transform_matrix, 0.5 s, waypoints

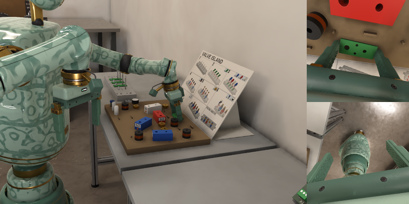R 311 -340 182, 0 0 -100, -50 -86 0, 110. L 570 192 16, 24 7 -97, -29 96 -1, 72. Base. Camera 531 -1057 520, -5 94 -34, 100 6 3
right matrix: 0.864 -0.504 0.002 0.311 -0.504 -0.864 0.002 -0.340 0.001 -0.002 -1.000 0.182; gripper: 0.110
left matrix: -0.927 -0.290 0.236 0.570 -0.283 0.957 0.066 0.192 -0.245 -0.006 -0.969 0.016; gripper: 0.072
base: 0.000 0.000 0.000

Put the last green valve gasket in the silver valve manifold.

left matrix: -0.925 -0.298 0.235 0.569 -0.291 0.954 0.068 0.193 -0.244 -0.006 -0.970 0.033; gripper: 0.061
